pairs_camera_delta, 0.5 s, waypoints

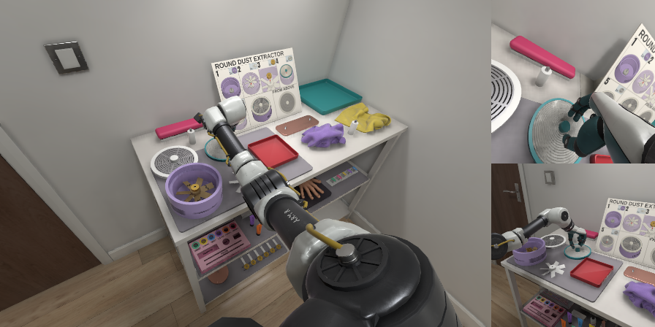R -86 -90 907, -3 72 70, -25 -68 69, 33, tips 15 23 124, 24 72 125, 7 70 125, -10 41 64, -22 39 57. Base. Head -47 42. Camera 1425, 4 -72 -70

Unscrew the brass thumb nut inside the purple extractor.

position x=-26 y=+20 z=-112 rotation rx=-0.6 ry=+7.7 rz=+7.6 grip=-2 thumb thumb_x=+0 thumb_y=+1 thumb_z=+0 index index_x=-1 index_y=-2 index_z=+0 middle middle_x=+0 middle_y=+0 middle_z=+0 ring ring_x=+0 ring_y=-1 ring_z=+2 little little_x=+1 little_y=+0 little_z=+2 | base forward=+0 left=+0 turn_left=+0.0 | head pan=+0.2 tilt=+0.0
